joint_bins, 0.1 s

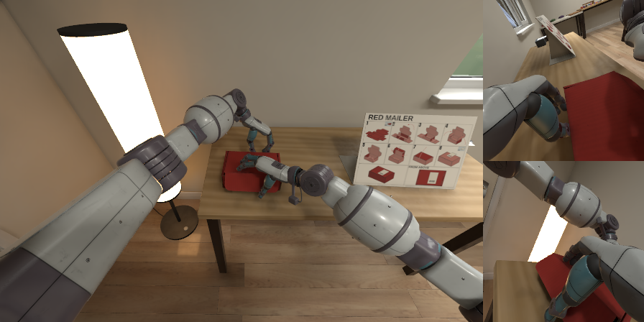R joints 54 44 -44 110 67 -29 -7, 697 -37 862, 24 50 -83, 61 59 53, 113, tips 25 -13 152, 30 119 155, 6 121 155. L joints 96 3 -61 34 93 -79 -57, 877 -83 855, -22 0 -98, -11 99 3, 30, tips 20 -33 153, 30 -83 154, 5 -84 154. Torso joints 450. Base. Head 0 43. Camera 214 0 1411, 73 0 -68, 0 -100 0

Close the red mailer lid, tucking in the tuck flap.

130 131 125 127 139 134 118 238 128 127 128 128 131 128 128 130 128 128 128 128 129 128 128 128 64 129 128 128 128 128 128 128 128 128 128 128 128 128 128 128
